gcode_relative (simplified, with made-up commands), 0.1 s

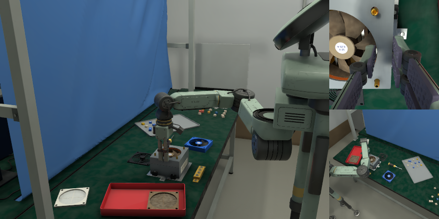R 654 -128 103, 0 0 -100, 1 100 0, 22. Base. Camera 240 1002 712, 32 -89 -31, -94 -34 -2

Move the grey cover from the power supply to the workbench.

G91 G1 X0.0 Y0.0 Z10.0 A0.0 B0.0 C0.0 S16.3
